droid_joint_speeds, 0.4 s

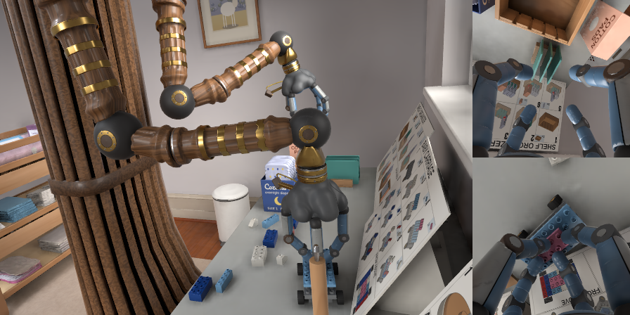R joints 8 7 -16 89 2 -94 -5, 612 -180 83, -1 0 -100, 97 23 -1, 11, tips 0 -15 178, 34 0 178, 0 16 178, -30 0 177. L joints 93 -23 -55 131 -12 -97 -72, 499 419 266, 28 14 -95, -88 42 -20, 80, tips 0 50 179, 50 0 179, 0 -50 179, -50 0 179. Torso joints 574. Camera 752 -835 526, -40 87 -29, 92 38 -13

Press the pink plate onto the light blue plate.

[0.00, 0.00, 0.00, 0.00, 0.00, 0.00, 0.00, 1.00, 0.000, 0.000, 0.000, 0.000, 0.000, 0.000, 0.000, 0.000, 0.000, 0.000, 0.000, 0.000, 0.00, 0.00, 0.01, 0.00, 0.00, 0.00, 0.00, 0.59, 0.000, 0.000, 0.000, 0.000, 0.000, 0.000, 0.000, 0.000, 0.000, 0.000, 0.000, 0.000, 0.001]
